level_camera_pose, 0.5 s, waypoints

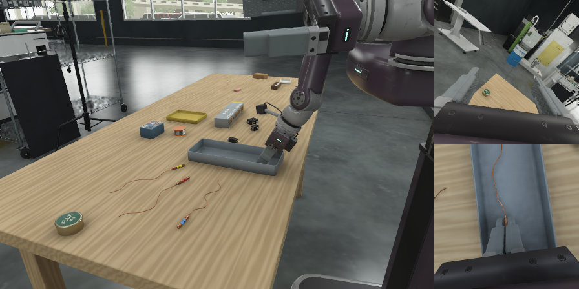R 126 410 793, -44 88 17, 36 0 93, 7. L 46 17 427, -99 7 9, 5 -41 91, 94. Base. Camera 431, -1 41 91, 100 2 0
R532602448456588517536500593007 L512504357401507509505459591094 B500500500

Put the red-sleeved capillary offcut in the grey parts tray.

R532601448455588517535500594026 L512504357401507509506460591094
